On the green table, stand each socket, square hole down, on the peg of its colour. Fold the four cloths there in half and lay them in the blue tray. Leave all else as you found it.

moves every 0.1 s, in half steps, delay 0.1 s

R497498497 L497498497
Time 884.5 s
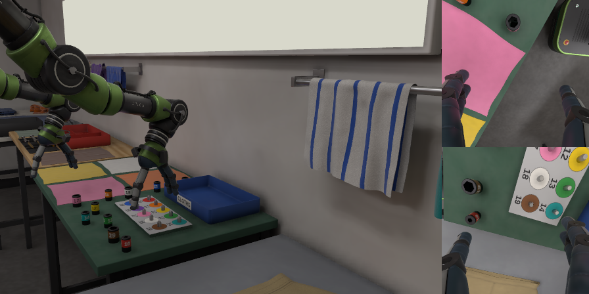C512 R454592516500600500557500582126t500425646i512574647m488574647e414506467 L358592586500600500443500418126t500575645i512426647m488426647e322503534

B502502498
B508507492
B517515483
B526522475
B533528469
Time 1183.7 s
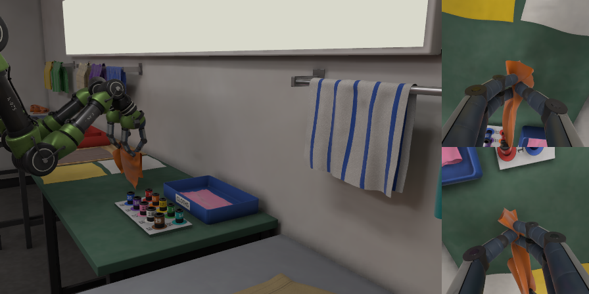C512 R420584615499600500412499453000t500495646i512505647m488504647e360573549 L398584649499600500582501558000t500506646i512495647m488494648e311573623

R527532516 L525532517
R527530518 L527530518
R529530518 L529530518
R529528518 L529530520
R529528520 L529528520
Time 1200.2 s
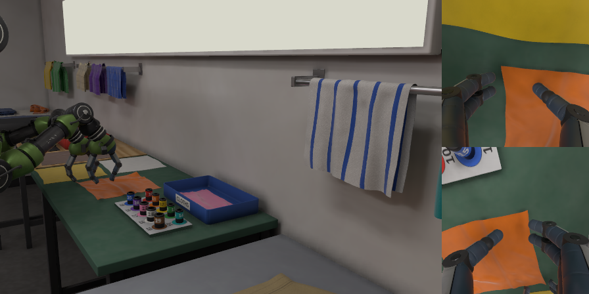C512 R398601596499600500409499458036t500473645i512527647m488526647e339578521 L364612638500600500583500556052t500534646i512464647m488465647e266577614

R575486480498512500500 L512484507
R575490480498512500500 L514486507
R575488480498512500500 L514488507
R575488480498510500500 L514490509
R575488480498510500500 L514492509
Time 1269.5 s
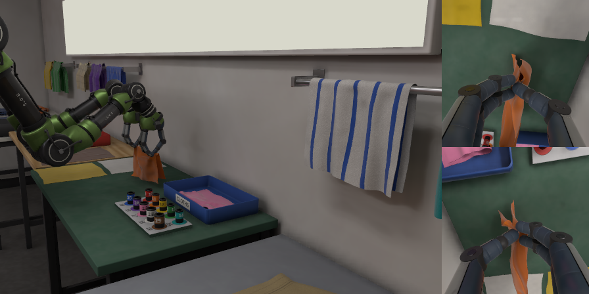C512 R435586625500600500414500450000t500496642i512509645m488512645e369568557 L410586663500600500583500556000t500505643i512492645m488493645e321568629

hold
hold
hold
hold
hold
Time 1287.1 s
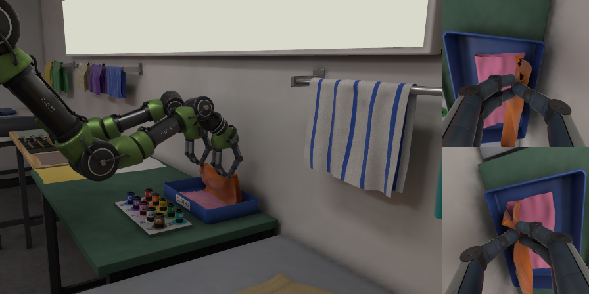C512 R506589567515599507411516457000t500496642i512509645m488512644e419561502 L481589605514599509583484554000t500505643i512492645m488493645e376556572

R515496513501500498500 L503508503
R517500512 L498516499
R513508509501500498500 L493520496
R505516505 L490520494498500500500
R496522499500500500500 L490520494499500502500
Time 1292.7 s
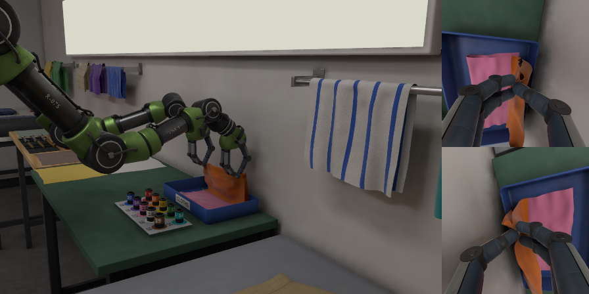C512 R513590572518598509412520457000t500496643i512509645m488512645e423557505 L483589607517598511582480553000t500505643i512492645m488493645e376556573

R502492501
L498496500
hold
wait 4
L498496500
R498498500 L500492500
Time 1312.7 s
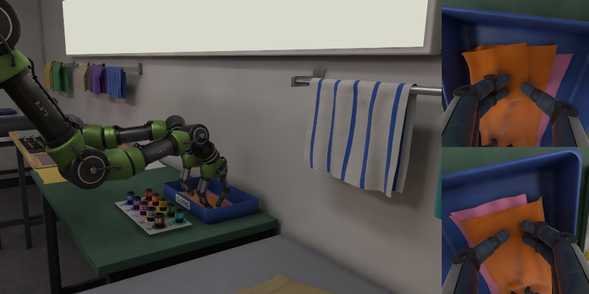C512 R493613563498600499411498454016t500483646i512516647m488517647e413565498 L476613597499600499584501554015t500517646i512485647m488485647e376557571

R496498499504500491500 L496498499506500492500
R496498499505500488500 L496500499508500490500
R498498499505500488500 L496498499508500490500
R498498500505500488500 L496498499508500490500
R498498499505500488500 L496498499506500490500
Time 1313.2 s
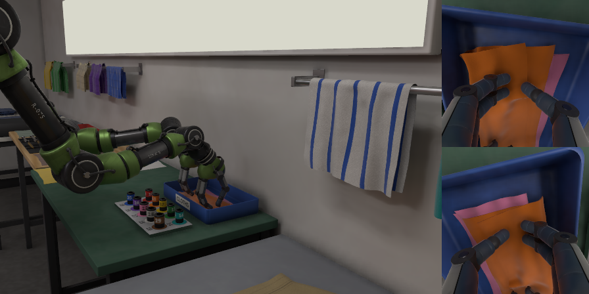C512 R493613563506600503411507454016t500483646i512516647m488517647e410568495 L475613597505600504584493554015t500517646i512485647m488485647e372560569

R498498499504500491500 L498500499504500491500
R498498499502500493500 L498500499504500493500
R498500500503500495500
hold
hold
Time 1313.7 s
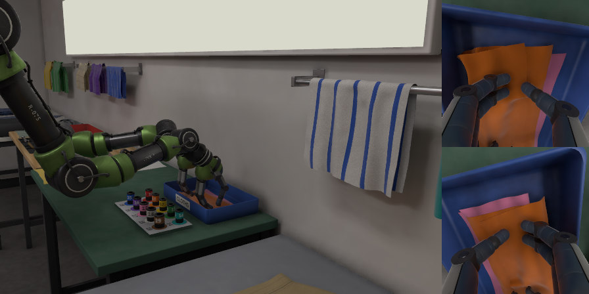C512 R493613563512599506412514455016t500483646i512516647m488517647e407569493 L475613597511599508583486554015t500517646i512485647m488485647e369563568

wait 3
R500498500 L498500500
R502498501 L500500502
R505500503 L503500503
R505500505 L505500505
R505500505 L508500506
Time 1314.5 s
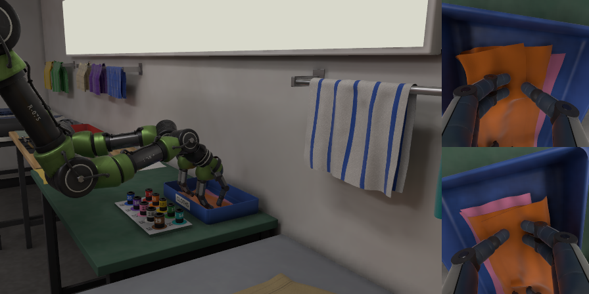C512 R494613563513599507412514455016t500483646i512516647m488517647e407569494 L475614597511599508583486554015t500517646i512485647m488485647e369562568

R507498504 L508498506
R507498504 L507498504
R507498504 L505500505
R505498505 L505498505
L503498503500500498500
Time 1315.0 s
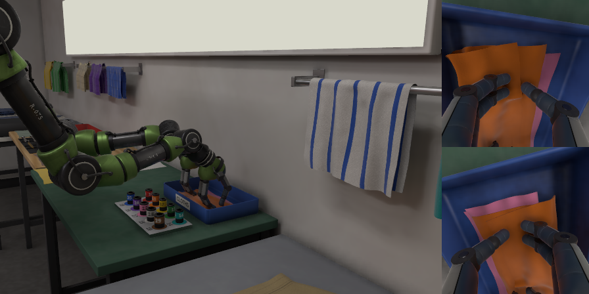C512 R495613564513599507412514455016t500483646i512516647m488517647e409568495 L477614598511599508583486554015t500517646i512485647m488485647e371561569

R500498502 L500498502
R500498500
hold
hold
hold
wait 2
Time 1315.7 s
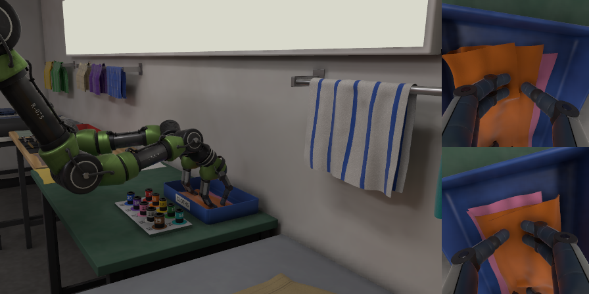C512 R497613565513599507412514455016t500483646i512516647m488517647e409568495 L478614599512599508583486554015t500517646i512485647m488485647e372560569

R498500499
L500500500
hold
R498500500
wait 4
L498500499
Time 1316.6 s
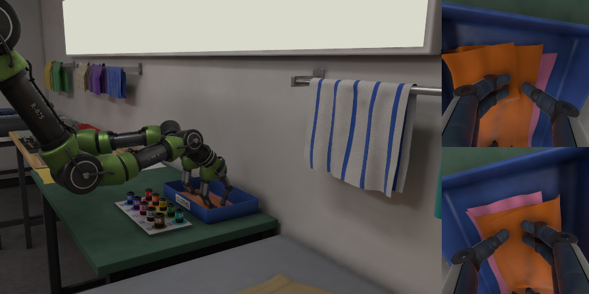C512 R496614565513599507412514455016t500483646i512516647m488517647e409568495 L479614599512599508583486554015t500517646i512485647m488485647e372560569

hold
R498500499
L498500500
R498502499
L498500500
R500500500 L498502500
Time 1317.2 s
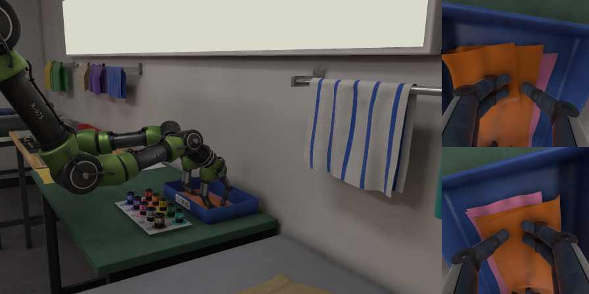C512 R496614565513599507412514455016t500483646i512516647m488517647e409568495 L479614599512599508583486554015t500517646i512485647m488485647e372560569

R500500500 Li500499500
Lm500499500
R498500500
Rm500499499
R498500500498500500500
Ri500500499
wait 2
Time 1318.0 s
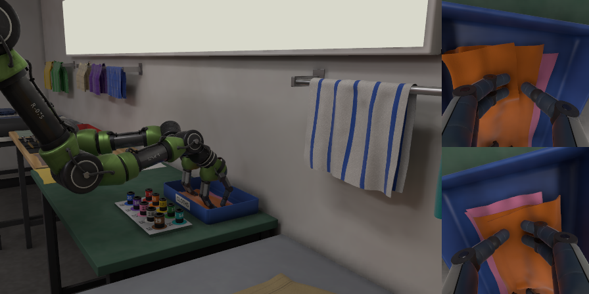C512 R497615565513599506412514455016t500483646i512516647m488516646e410568496 L479615599512599508583486554016t500517646i512484646m488484647e372560569

R500498500 L500500500
R502498501 L501500504
R505498503i500500501 L503500505
R507498504 L505500505
R507498504 L505500505
R507498504 L505500505
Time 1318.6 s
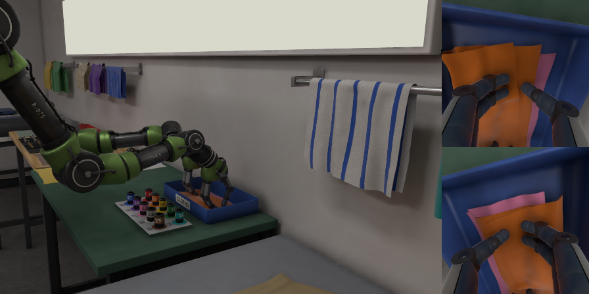C512 R498615565512599506412514455016t500483646i512516647m488516646e411567496 L479615600512599508583486554016t500517646i512484646m488484647e373559570

R505500503 L505500505
R505500503 L505500505i500500501
Ri500499499
hold
hold
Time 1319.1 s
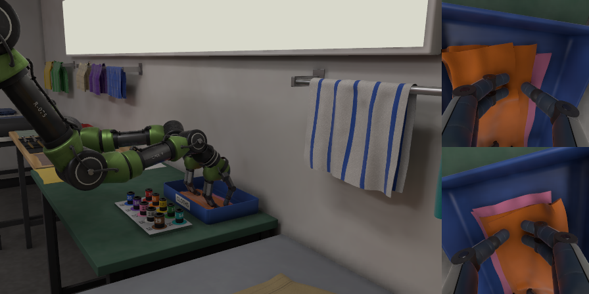C512 R499615566512599506412514455016t500483646i512516647m488516646e412566497 L481615601512599508583486554016t500517646i512483647m488484647e375558570

Li500501500m500501500
R498498500
Ri500501500
L499500502
R500498500 L501500504
R502498501 L505500505
L508500506i500501499
R503498503 L508500506
L506498507
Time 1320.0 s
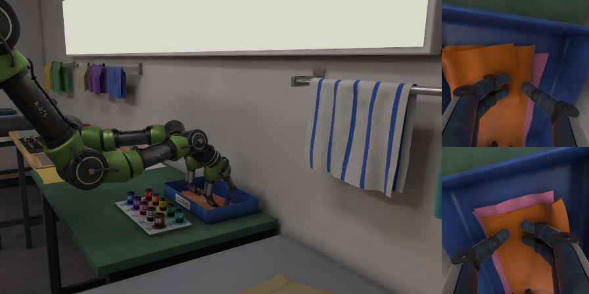C512 R500615567513599506412514455016t500483646i512516646m488516646e412566498 L482615602512599508583486554016t500517646i512484647m488484647e376557571

R503498503 L506498507i500501500
L506498507
R502498501 L507498504i500500501
R502498501 L507498504
R502498501 L508498506
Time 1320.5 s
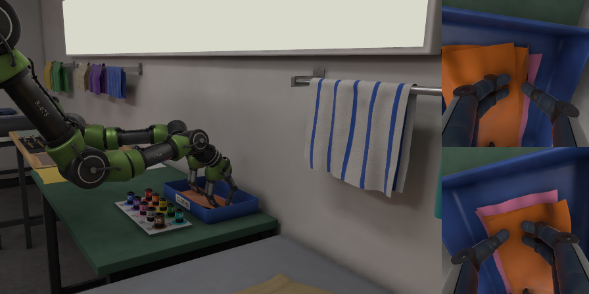C512 R500615567512599506412514455016t500483646i512516646m488516646e413565498 L484615603512599508583486554015t500517646i512485646m488484647e378555572

R502498501 L506500507
L505500505
hold
R498500500 Li500500499
hold
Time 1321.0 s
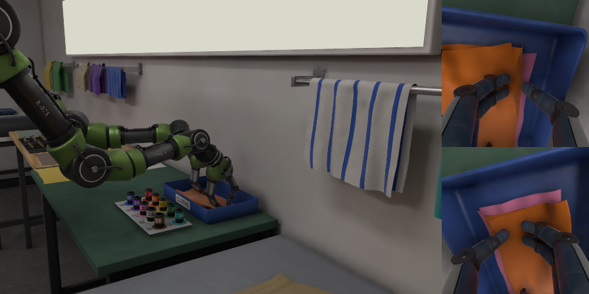C512 R501614568513599506412514455016t500483646i512516646m488516646e414565499 L485615604512599508583486554016t500517646i512484647m488484647e380553572

hold
L498498500
L498496500
R498494499 L498494500
R498490499i500500501 L498488500
R498482499 L498478499
R498474499 L496470499
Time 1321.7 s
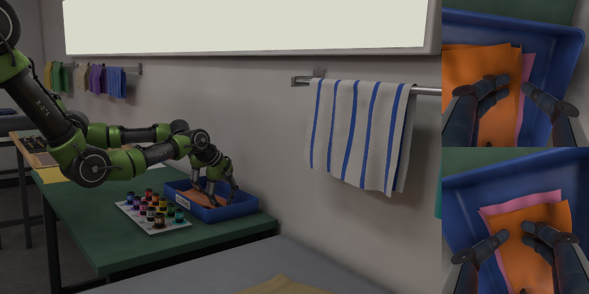C512 R501614568513599506412514455016t500483646i512516646m488516646e414565499 L486614605512599508583486554016t500517646i512484646m488484647e380554572

R498468499500500502500 L493464498499500502500
R498466499 L487462499
R497466497499500504500 L480464501497500505500
R495466495498500507500 L471468499496500507500
R492466492496502507500 L467470500494500510500
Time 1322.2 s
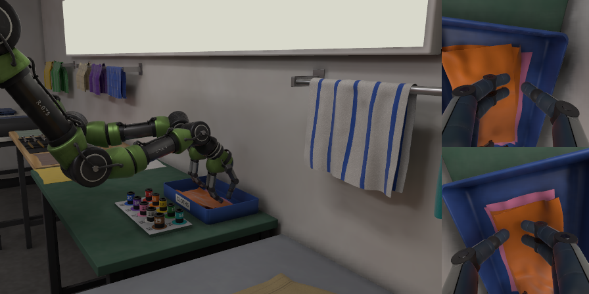C512 R501608567511599506412513455016t500483646i512516647m488516646e414564499 L484607604511599507583487554016t500517646i512484646m488484647e378555572

R491468490496502509500 L465472500494498510500
R489470490494502510500 L465476500494500510500
R491472490495500512500 L465478498494500510500
R491474490496500509500 L468478497494500508500
R492480492496500509500 L473480498496500507500
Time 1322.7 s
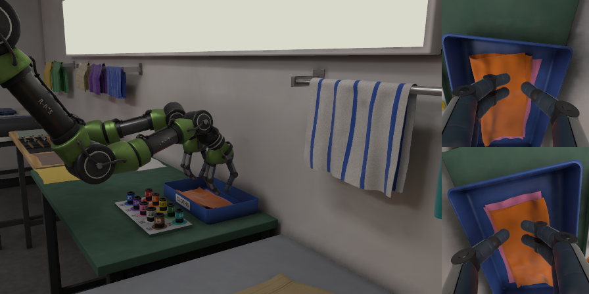C512 R499601565504600502411505455016t500483646i512516647m488516646e417563501 L476601604504600502584496554016t500517646i512484646m488484647e376557573

R494484493 L481484498497500505500
R495490497 L487490499
L492496500
hold
R498498499
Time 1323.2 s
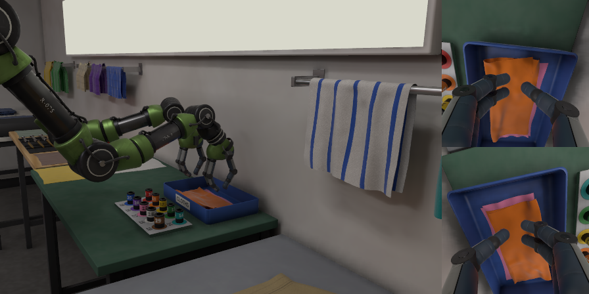C512 R498598564500600501411500455016t500483646i512516647m488516646e418562501 L473598604500600500584500555016t500517646i512484646m488484647e375557573

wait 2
R498500499 L499500496
R496502499 L501500494
R493506498 L501504487
R493510496 L502508483
R490514494 L501512477
